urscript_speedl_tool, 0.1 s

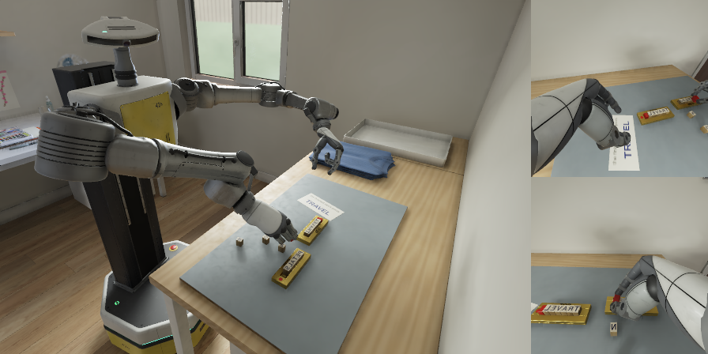R 78 529 610, 49 82 30, 64 -10 -77, 5, tips 16 34 134, 17 63 135, 7 48 68, -11 46 60. L 211 470 891, -34 82 -45, -83 -4 55, 26, tips 14 -21 134, 16 -81 135, 7 -47 80, -11 -43 71. Base. Camera 622, 1 50 87, 100 -2 0

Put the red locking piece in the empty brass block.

speedl(in_tool([-0.187, 0.099, -0.059, 0.14, 0.05, -0.55]), a=5) # right
rq_move(255) # right
set_thumb([0.000, 0.000, 0.000]) # right
set_index([0.000, 0.000, 0.000]) # right
set_middle([0.000, 0.000, 0.000]) # right
set_ring([0.000, 0.000, 0.000]) # right
speedl(in_tool([0.000, 0.000, 0.000, 0.00, 0.00, 0.00]), a=5) # left
rq_move(190) # left
set_thumb([0.000, 0.000, 0.000]) # left
set_index([0.000, 0.000, 0.000]) # left
set_middle([0.000, 0.000, 0.000]) # left
set_ring([0.000, 0.000, 0.000]) # left
set_base([0.000, 0.000, 0.00])
